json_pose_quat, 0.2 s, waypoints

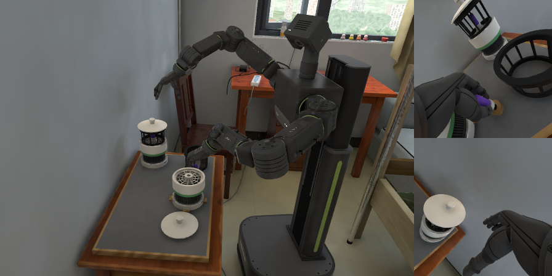R 601 -149 284, 0 0 -100, 100 0 0, 81, tips 13 -10 103, 18 89 104, 3 90 105, -11 90 102, -24 88 86. L 493 107 69, 0 0 -100, -98 17 0, 12, tips 13 -26 104, 18 -50 105, 3 -50 106, -10 -45 103, -24 -45 92. Base. Camera 572 1109 742, -11 -88 -46, -99 10 3
{"right": {"position": [0.601, -0.149, 0.284], "rotation": [0.001, -0.707, -0.707, 0.001], "gripper": 0.081, "thumb": [0.013, -0.010, 0.103], "index": [0.018, 0.089, 0.104], "middle": [0.003, 0.090, 0.105], "ring": [-0.011, 0.090, 0.102], "little": [-0.024, 0.088, 0.086]}, "left": {"position": [0.493, 0.107, 0.069], "rotation": [0.002, -0.643, 0.766, -0.001], "gripper": 0.012, "thumb": [0.013, -0.026, 0.104], "index": [0.018, -0.050, 0.105], "middle": [0.003, -0.050, 0.106], "ring": [-0.010, -0.045, 0.103], "little": [-0.024, -0.045, 0.092]}, "base": [0.000, 0.000, 0.000]}

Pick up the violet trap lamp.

{"right": {"rotation": [0.001, -0.707, -0.707, 0.002]}, "left": {"position": [0.494, 0.112, 0.110], "rotation": [0.010, -0.643, 0.766, -0.001], "gripper": 0.000, "thumb": [0.013, -0.036, 0.102], "index": [0.017, -0.045, 0.104], "middle": [0.004, -0.046, 0.104], "ring": [-0.010, -0.044, 0.103], "little": [-0.023, -0.045, 0.092]}}
